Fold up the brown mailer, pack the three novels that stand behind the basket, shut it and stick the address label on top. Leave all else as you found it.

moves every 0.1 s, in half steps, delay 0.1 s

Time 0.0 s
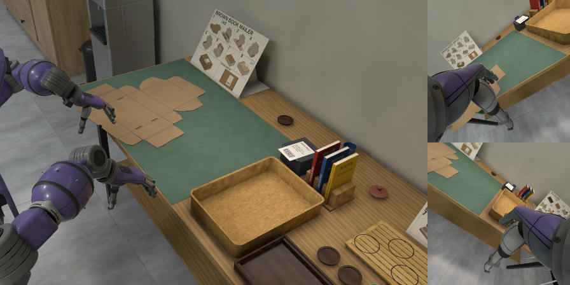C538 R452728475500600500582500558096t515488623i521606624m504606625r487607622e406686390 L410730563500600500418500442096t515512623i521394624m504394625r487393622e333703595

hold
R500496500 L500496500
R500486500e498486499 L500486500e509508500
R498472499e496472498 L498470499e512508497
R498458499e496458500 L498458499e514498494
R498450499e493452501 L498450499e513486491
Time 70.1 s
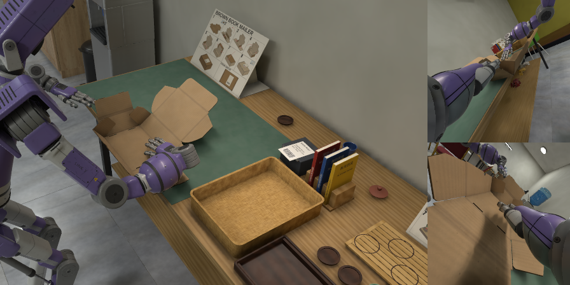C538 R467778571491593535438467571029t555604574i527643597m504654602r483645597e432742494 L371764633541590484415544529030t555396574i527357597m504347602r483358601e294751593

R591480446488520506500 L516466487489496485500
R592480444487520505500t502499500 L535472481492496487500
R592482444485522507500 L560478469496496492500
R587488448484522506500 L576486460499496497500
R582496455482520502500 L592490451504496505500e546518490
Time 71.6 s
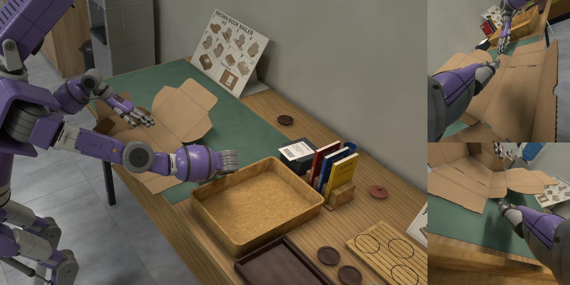C538 R508777547498600506467493594030t556604574i527643597m504654602r483645597e453714504 L430758599507600497402507518030t555396574i527357597m504347602r483358601e339755603

L520502489503498507500
hold
hold
hold
Lr500496495
Lt504502502i499502503m500501501
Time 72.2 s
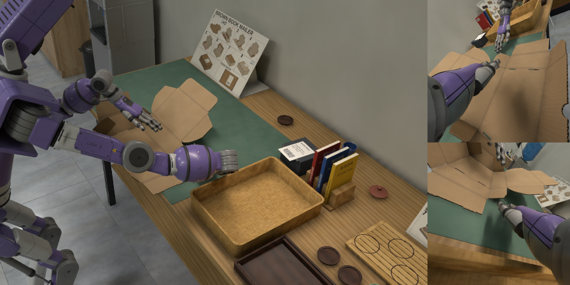C538 R508777547498600507467493594030t556604574i527643597m504654602r483645597e453714504 L434758597501600499401502517030t555396574i527357597m504347602r483358601e349751607

Lt520521513i497510512m500508508r500497497
Lt520550531i496519518m500523517r501509508
Lt497578544i495528521m500534519r503525518
Lt453590537i497527516m500531513r504526517
Lt443570519i498518509m500522507r503524512
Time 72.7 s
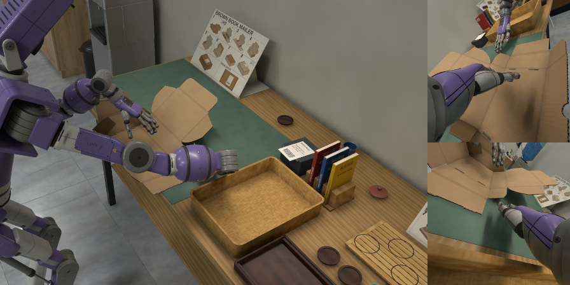C538 R508777547498600507467493594030t556604574i527643597m504654602r483645597e453714504 L434758597502600499401502517063t570456613i522380618m504375621r485373613e349751607

Lt460538504i499509504m500514503r502515506
Lt484517497
Lt494507498
Lt494504498
L500502500t495501499r500501500
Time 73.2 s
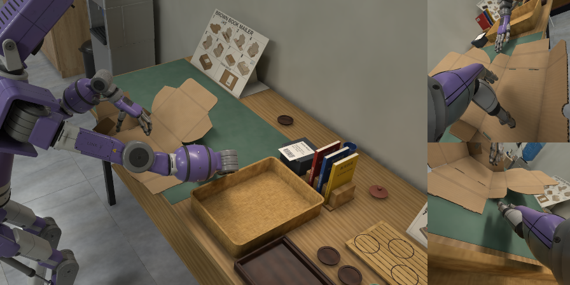C538 R508777547498600507467493594030t556604574i527643597m504654602r483645597e453714504 L434758597502600499401502517096t519512623i521394624m504394625r487392622e349751607

L500520500t497500500e487500508
L500540500e477504509
L500552500
L500550500
L500540500
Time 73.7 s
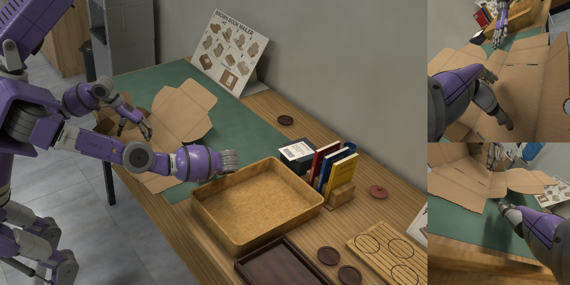C538 R508777547498600507467493594030t556604574i527643597m504654602r483645597e453715504 L434766597501600499401501517096t515512623i521394624m504394625r487393622e345752608

L500530500
L500524500
L500522500
L498516499
hold
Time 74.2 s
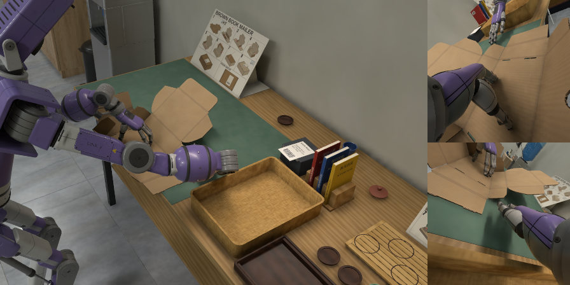C538 R508777547498600507467493594030t556604574i527643597m504654602r483645597e453714504 L434773597502600499401502517096t515512623i521394624m504394625r487393622e342753606

hold
Lt501500500m500499501
R499500502
R489504516
R476510535
R467510541
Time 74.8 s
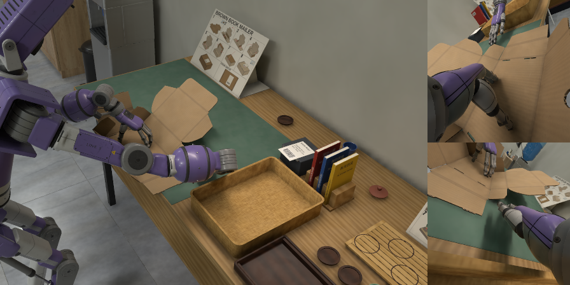C538 R507778549498600506467493594030t556604574i527643597m504654602r483645597e452716503 L434773597503600499401503517096t515513623i521394624m504394625r487393622e341753606

R468506532 L500506500501500503500m500499500
R472500512497500501500
R473494493496500499500
R469484478492500497500 Lt501499500
R463476472491500496500i500499501 Lm500498500
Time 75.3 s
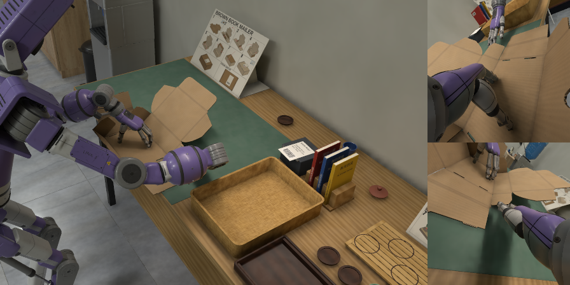C538 R499778552499600504467496594030t556604574i526643597m504654602r483645597e447725498 L434773597503600500401503517096t515513623i521394624m504394625r487393622e341753606

R460470473491498499500
R459468479493494500500i500499501
R457466488494490498500i501500501 L500506500
R458464498492488497500
R460464509492488497500i502501499 Lt501498500
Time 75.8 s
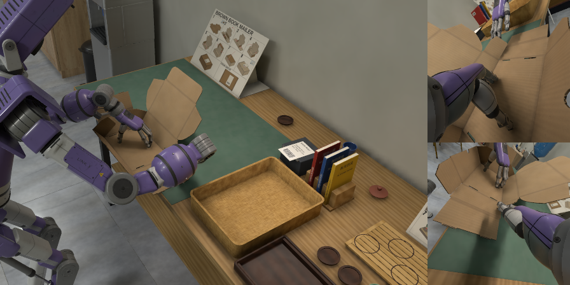C538 R488770547502600496463504593029t556604574i526642598m504654602r483645597e443729485 L434773597503600500401503517096t515513622i521394624m504394625r487393622e341753606

R461466522491490499500i502502498
R460470530491496499500i502502498 Lt502497501
R459476535492502497500i501502497 Lt501497501m499498500
R457484538494508498500i501503496 Lt501496501
R457494538494514498500i500501498m500501498
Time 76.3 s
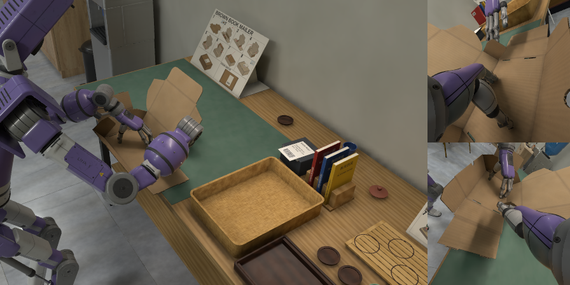C538 R478762553505599488460513591029t556604574i528643597m504652604r483645597e442730485 L434773597503600500401503517096t516511623i521394624m504394625r487393622e341753606

R459502542494520498500i499500500m501501498
R459510545494524498500
R471520546492522497500i499499501m501502498
R479526544491518499500
R490518529494512498500m500501499
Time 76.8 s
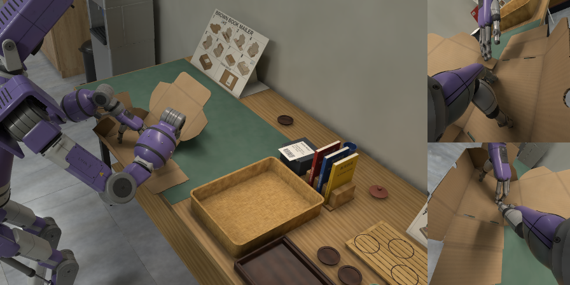C538 R468764564505598481477519595030t556604574i527644597m505654602r483645597e440734490 L434773597502600500401502517096t516510623i521394624m504393625r487393622e342753606

R496508512 Lt500498500m500499501
hold
Rm499500500
Rm499499501
Lm501500500
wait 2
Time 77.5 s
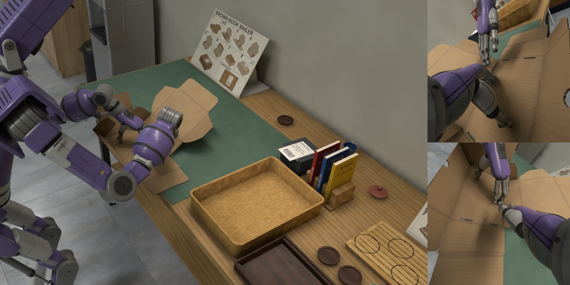C538 R468766566504598480481521596030t556604574i527643597m505653602r483645597e439735493 L434773597502600500401502517096t516509623i521394624m504393625r487393622e341753606

hold
hold
R502502501
Lt499499500
R502502501 Lm501501500
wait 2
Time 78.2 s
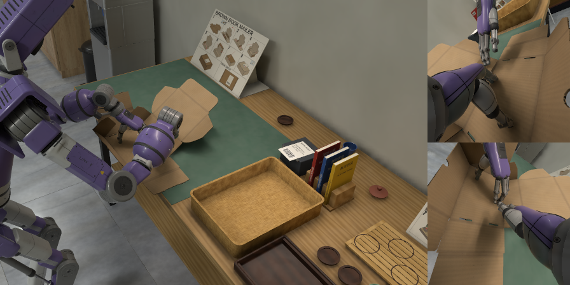C538 R468766566504598480481521596030t556604574i527643597m504653602r483645597e439735493 L434773597502600500401502517096t516509622i521394624m504393625r487393622e342753606

hold
hold
Lt498498501
Rm499500501 Lm500502501
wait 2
Rm500499500
hold
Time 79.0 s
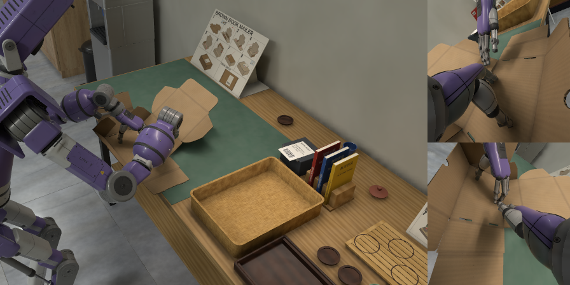C538 R468766566504598480481521596030t556604574i527643597m504653602r483645597e439735493 L434773597502600500401502517096t515509623i521394624m504393625r487393622e342753606

R512492482503490502500m501498501
R529482454509476504500m500502497 Lm501502500
R547472435512470504500
R558468430509472504500m500504494
R554470443508480503500 Lm501502501
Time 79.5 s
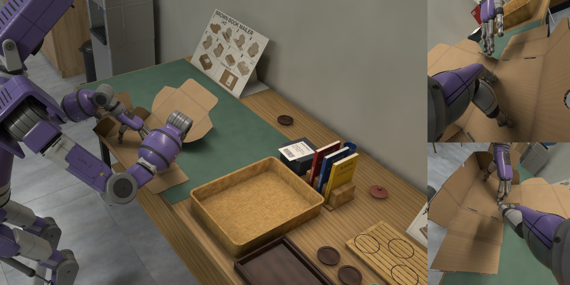C538 R473763559505599485468515593028t556604574i527643597m504650607r483645597e441732487 L434773597502600500401502517096t515509623i521394624m504393625r487393622e342753606

R545478456505488503500m500503496
R518492464506496502500
R486504464509504501500
R451516454514512500500
R428520438519518501500
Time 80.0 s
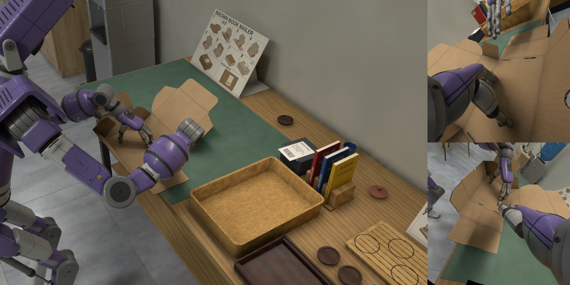C538 R479759546504600494460507591028t556604574i527643597m504650606r483645597e442728480 L434773597502600500401502517096t515509623i521394624m504393625r487393622e342753606

R416520428523520501500
R416520425522518500500
R417522423519518501500
R418522424517516504500
R417522423513516506500e367504435
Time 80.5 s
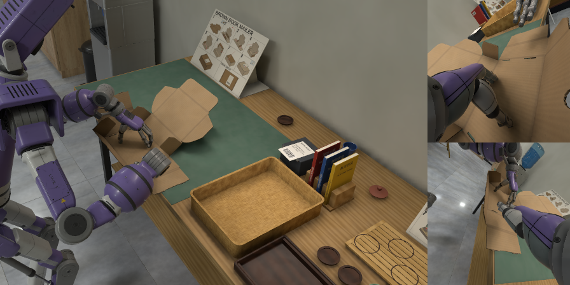C538 R460763530505599511474491596028t556604574i527643597m504650606r483645597e418732450 L434773597502600500401502517096t515509623i521394624m504393625r487393622e342753606

R419524424507518507500e362506454
R424530433502520508500
R433534449498520511500
R442540467496520509500 Lt499499500
R453544484494520508500 Lm501503501
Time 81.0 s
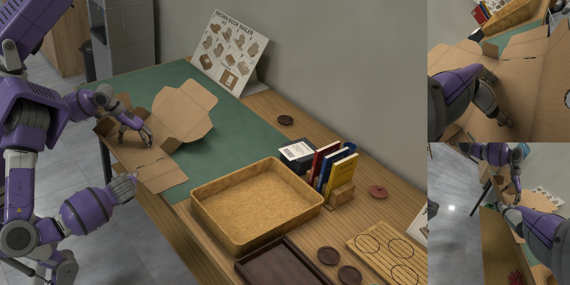C538 R439770512502599516493484598028t556604574i527643597m504650606r483645597e386732439 L434773597502600500401502517096t515509623i521394624m504393625r487393622e342753606

R458556505494524505500
R455568523498528503500
R467554523500522500500
R484526513 Lt500499500
hold
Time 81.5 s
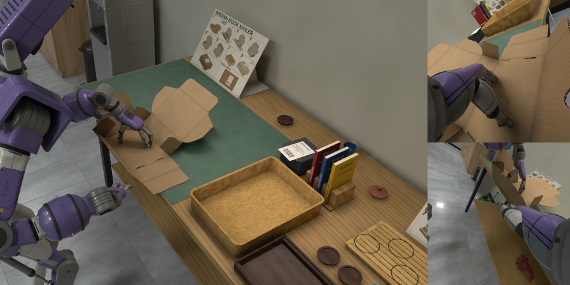C538 R429783514502599514512486598028t556604574i527643597m504650606r483645597e367735443 L434773597503600500401503517096t515509623i521394624m504393625r487393622e342753606

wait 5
Lm500503500
hold
hold
R516486511
R531472522
R542464524497496501500
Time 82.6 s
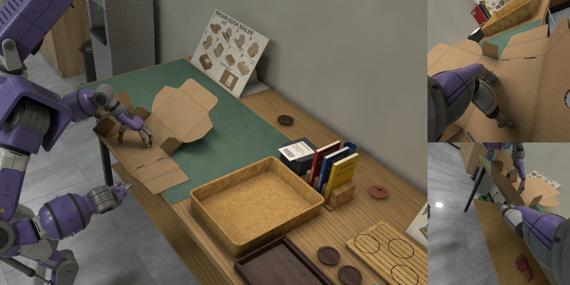C538 R431782516502599514513486598028t556604574i527643597m504650606r483645597e368735444 L434773597502600500401502517096t515509623i521394624m504394625r487393622e342753606

R541466521494492501500e574514505
R542468524493486500500e583510506
R542470527494480501500e591506509
R543470530494474501500 Lm501502501
R541472533494470501500
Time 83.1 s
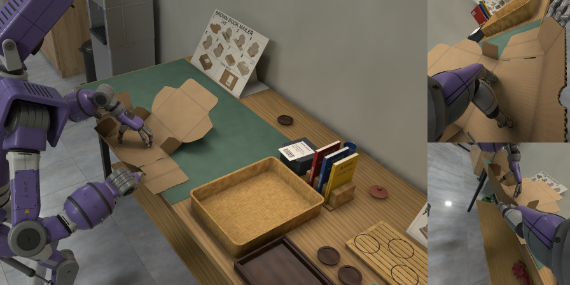C538 R441774522500600509501491600028t556604574i527643597m504650606r483644599e388738445 L434773597502600500401502517096t515509623i521394624m504394625r487393622e342753606

R536472539491468499500
R531472543489468498500
R524476546489468498500r500501499 Lm500502501
R519480547491466496500m501505494
R514484546492466497500m501505493
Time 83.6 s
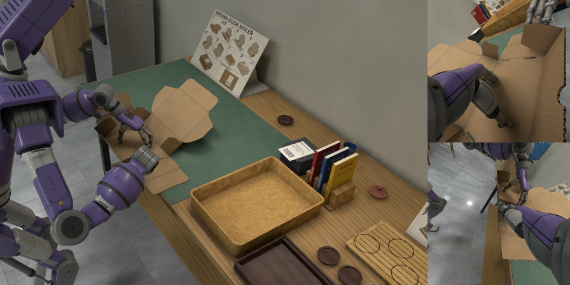C538 R449768531499600501476499597028t556604574i527643597m504649607r482645597e414735452 L434773597502600500401502517096t515509623i521394624m504394625r487393622e342753606

R510488546492464497500m501505492
R504492544491464496500m500505492
R502494540490466493500m500504494
R497500539492466494500m500501498
R493504534495466497500m500500499
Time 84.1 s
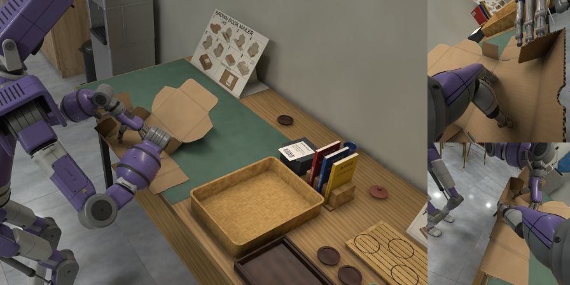C538 R451765542505600492444510582029t556604574i526643598m505652604r482645597e430734466 L434773597503600500401503517096t515509623i521394624m504394625r487393622e342753606

R494504523497478498500m500502497
Ri501501499m500501499
Rm500501499 Lm500501501
Rm500501499 Lt501499500
Ri502501499m500502498
Rm500503496
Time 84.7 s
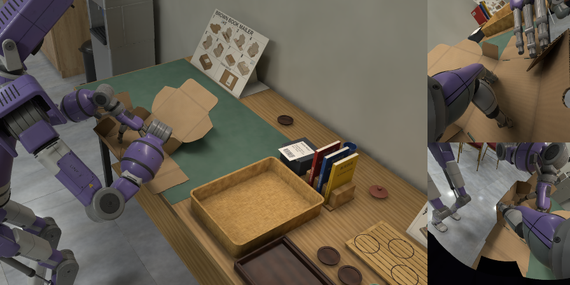C538 R450765546508599490434512574028t556604574i526643597m505651606r482645597e433735473 L434773597503600500401503517096t515509623i521394624m504394626r487393622e342753606

Rm500501498
hold
Rm500501499
Rm500501499 Lm500501500
hold
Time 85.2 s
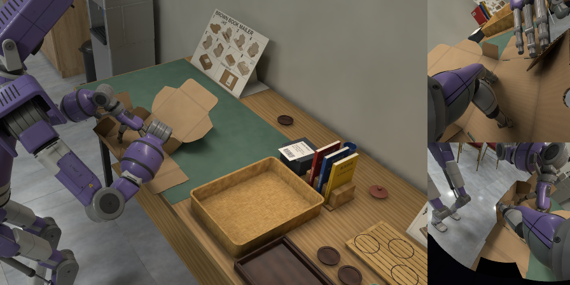C538 R450765546508599491434512575028t556604574i527644596m505650607r482645597e433735473 L434773597503600500401503517096t516509622i521394624m504394626r487393622e341753606

Rm500503496
Rm500501498
Rm500502497
Ri500500501
hold
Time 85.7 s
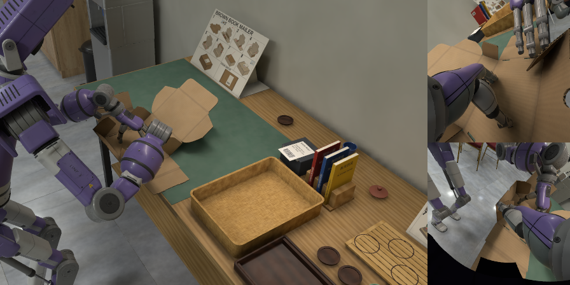C538 R450765546508599491435512575029t556604574i527644596m505652603r482645597e433735473 L434773597502600500401502517096t516509622i521394624m504394625r487393622e342753606

R501500498500502500500
R503500485503516502500i500499501
R505502472507528505500i500498501
R504500462508534506500i500499501 Lt500499501
R505496457509536504500i500501498e460498441
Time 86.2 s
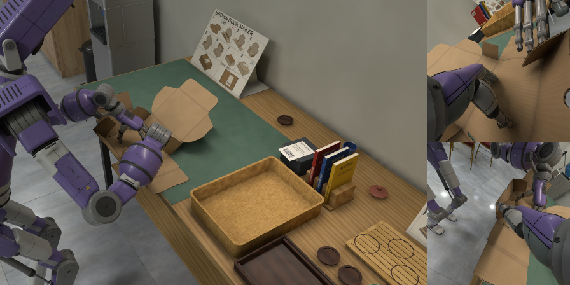C538 R451765543505600492442509581029t556604574i527642598m505653602r482645597e431735469 L434773597502600500401502517096t516509622i521394624m504394625r487393622e342753606

R505488447508536503500
R504482442508534503500
R498484450508528503500
R489498466508524503500
R483518479512522501500i500500501
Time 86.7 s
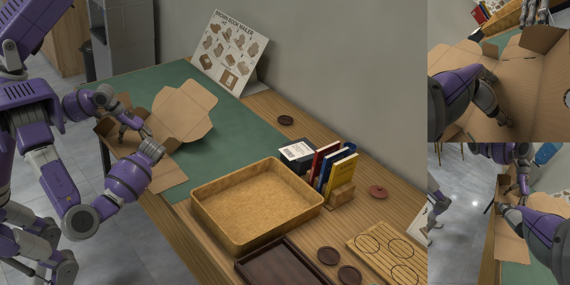C538 R451762531501600499469501595030t556604574i527643596m505653602r482645597e420732452 L434773597502600500401502517096t515509623i521394624m504394625r487393622e342753606

R477536484518522498500 Lt501498500
R473546486522524496500 Lt500499500
R470550487525526495500
R470550487526526494500 Lt500498501
R471552485526524494500
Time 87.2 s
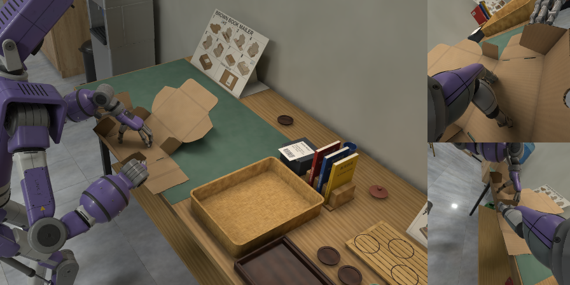C538 R445770527504599516490485598030t556604574i527644597m505653602r482645597e397737446 L434773597502600500401502517096t515509623i521394624m504394625r487393622e342753606

R471552485525524495500e381518518
R471554485525526495500e384516527
R471556485525528495500 Lt501499499
R473560486527526497500
R476560489526526498500 Lt501499500
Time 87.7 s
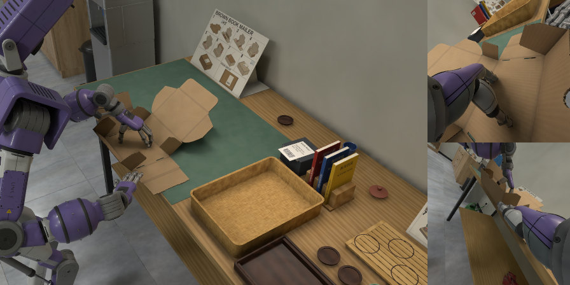C538 R438784524514592536511462592030t556604574i527643597m505653602r482645597e368741450 L434773597502600500401502517096t515509623i521394624m504394625r487393622e342753606

R477564494524526500500e440508541
R481568499524528504500e460506533
R484566501522526508500e477506526 Lt500499500
R493540503511516505500e491504516
R497516501e497502505
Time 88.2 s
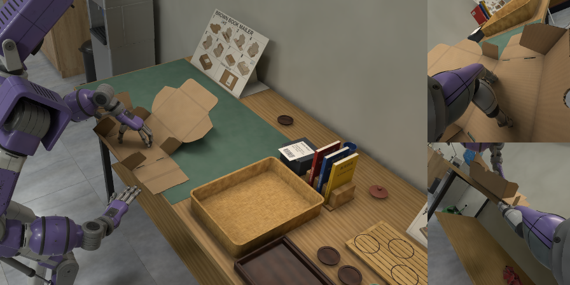C538 R433799523523583551532444576030t556604574i527643597m505653602r482645597e354743459 L434773597502600500401502517096t516509623i521394624m504394625r487393622e342753606

R500500500500500500500e501500498
R500500500
hold
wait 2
Lm500501501
hold
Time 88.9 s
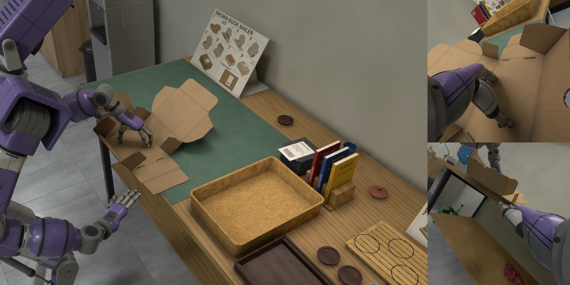C538 R433801523524582552534443575030t556604574i527643597m505653602r482645597e354744460 L434773597503600500401503517096t516509623i521394624m504394626r487393622e342753606

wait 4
R511500515e515502493
R523498530e526508494
R529496539e530514502
R527492535e527512504 Lm500501500
R518474520
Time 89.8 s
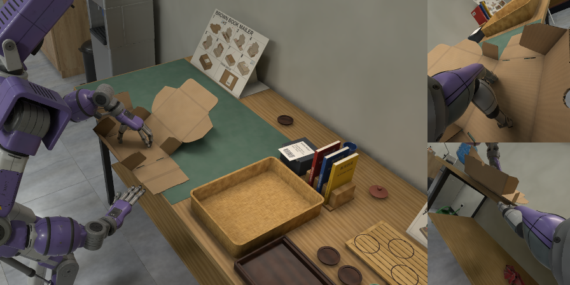C538 R436801528523582552534443575030t556604574i527643597m505653602r482645597e358745460 L434773597503600500401503517096t516509623i521394624m504394626r487393622e342753606

R512454501
R511446484497496501500
R519448476494490501500
R525448474493484503500
R527448475492482504500i500500499m499502497
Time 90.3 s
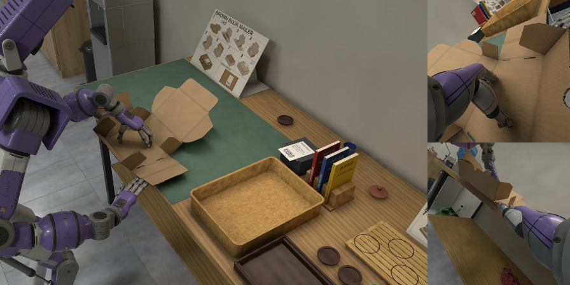C538 R441791528521584551532445577028t556604574i527643598m505652604r482645597e363742452 L434773597502600500401502517096t516509623i521394624m504393625r487393622e342753606

R530446474491478503500i500500499m499503497
R529446479491474503500i500502497m500503497
R527442489491470503500m500504496
R523440499489468502500i500501499
R519440508484468501500m501502497
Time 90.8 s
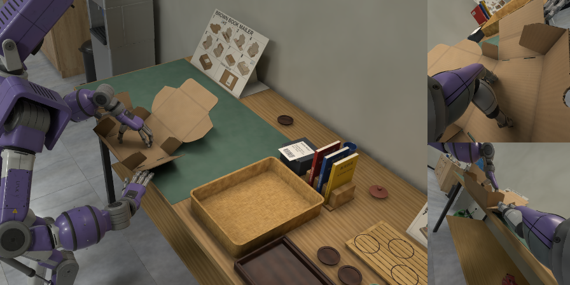C538 R447777522509588546517453587029t556604574i527643597m504653603r482645597e381734440 L434773597502600500401502517096t516509623i521394624m504393625r487393622e342753606

R515440517483468500500m501501498
R511442527481468499500e603452488
R508444535478468500500m501503496
R500450542480472498500
R499454548481472496500
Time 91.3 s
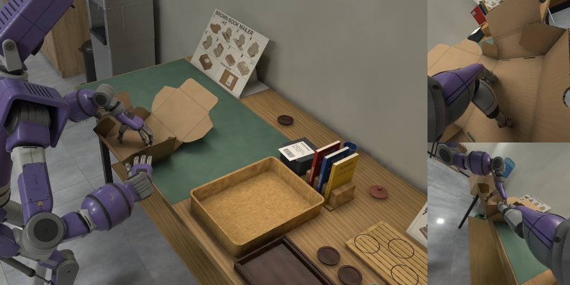C538 R450763526497595531491468594029t556604574i527643597m504653603r482645597e406722436 L434773597502600500401502517096t516509623i521394624m504393625r487393622e342753606

R491464552482474498500 Lm501501501
R489472555483476496500m501502498 Lt499499500
R483484554488484496500m501501499 Lm501502501
R481492552492490497500
R476500552494490498500
